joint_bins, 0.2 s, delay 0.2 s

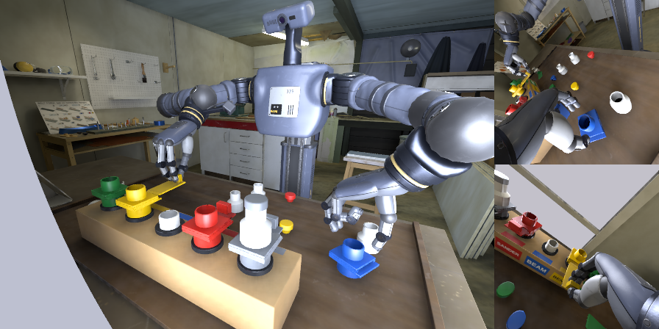R joints 78 28 -80 99 37 -78 73, 627 -61 139, 17 3 -99, 99 0 17, 7, tips 15 33 124, 24 55 126, 7 55 126, -10 43 56, -22 42 51. L joints 76 44 -72 51 113 -98 -102, 577 333 90, 0 -1 -100, 34 94 0, 57, tips 15 -11 124, 23 -82 125, 7 -82 125, -10 -40 66, -22 -39 59. Torso joints 663. Base. Camera 972 344 321, -82 -49 -29, -51 86 0

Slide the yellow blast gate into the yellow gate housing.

128 127 128 124 129 131 126 0 128 128 128 128 128 128 128 128 128 128 128 128 128 128 128 128 128 128 128 128 128 128 151 128 128 128 128 128 128 128 128 128 128 128 128 128 128 128 128 128 128 128
